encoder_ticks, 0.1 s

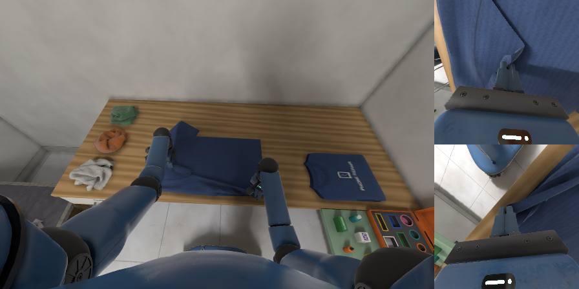R joints -5 2 94 1 -105 43, 408 -181 859, -17 0 -99, 60 79 -10, 5. L joints 8 31 48 -1 -88 -97, 565 284 839, -15 0 -99, 99 1 -15, 4. Torso joints 783. Base. Head 3 54. Camera 103 4 1698, 58 3 -81, 5 -100 0
1988,2068,3115,2060,849,2536,5,2134,2400,2600,2036,1047,943,4,783,0,0,2048,2081,2667

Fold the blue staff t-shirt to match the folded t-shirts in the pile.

1985,2059,3131,2059,862,2635,6,2134,2400,2598,2036,1047,943,6,783,0,0,2048,2080,2667
